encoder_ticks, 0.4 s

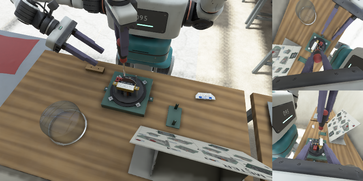R joints 116 83 -98 128 -37 60 132, 325 -132 1108, 2 83 -56, 100 -3 0, 56. L joints 152 4 -114 84 -26 88 11, 336 -25 1182, 0 0 -100, -81 -59 1, 29. Torso joints 338. Base. Camera 747 111 1586, -53 -11 -84, -22 97 1
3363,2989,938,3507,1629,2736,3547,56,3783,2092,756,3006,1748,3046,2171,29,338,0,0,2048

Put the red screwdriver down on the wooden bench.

3357,2906,941,3533,1641,2609,3591,56,3795,2112,755,3035,1748,3041,2662,19,338,0,0,2048
